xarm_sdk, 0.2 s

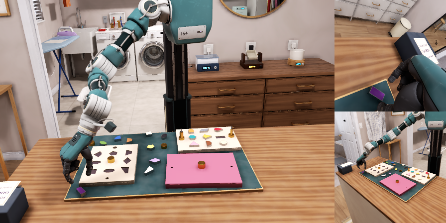R 574 -536 956, -1 1 -100, 44 -90 -1, 26, tips 15 18 124, 15 76 125, 6 43 74, -10 40 66, -21 39 59. Base. Camera 1405 -462 1495, -89 24 -39, 27 96 -4
arm.set_servo_cartesian([574.3, -536.2, 956.5, -179.3, 0.0, 26.1])
arm.set_gripper_position(232)
arm.move_thumb(15.2, 18.4, 124.5)
arm.move_index(15.1, 75.7, 125.1)
arm.move_middle(6.2, 43.3, 74.2)
arm.move_ring(-10.2, 40.0, 66.1)
arm.move_little(-21.1, 39.2, 59.4)
base.move(0.0, 0.0, 0.0)

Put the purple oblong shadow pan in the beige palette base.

arm.set_servo_cartesian([576.6, -539.9, 932.1, -180.0, -0.1, 24.9])
arm.set_gripper_position(230)
arm.move_thumb(15.4, 18.5, 124.5)
arm.move_index(15.0, 76.0, 125.0)
arm.move_middle(6.2, 43.3, 74.4)
arm.move_ring(-10.3, 39.8, 66.0)
arm.move_little(-20.8, 39.4, 59.3)
base.move(-0.2, 0.0, 0.0)
